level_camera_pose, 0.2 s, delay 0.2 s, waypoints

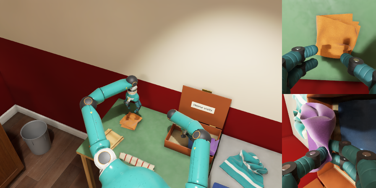R 372 1246 982, 75 59 -30, -54 81 25, 0, tips 0 -10 145, 12 5 147, -12 6 146. L -50 1190 1191, 1 100 1, -90 0 43, 34, tips 0 26 145, 12 -25 146, -12 -25 146. Base. Camera 1336, 0 66 75, 100 0 0
R593811496575559470446581525000t500500500i500500500m500500500 L488798548501600501410500543034t500500500i500500500m500500500 B500500500

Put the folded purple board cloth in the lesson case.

R589815498574560472445580525000t500518491i500487494m500488494 L488798548501600501410500543033i500499500m500500501
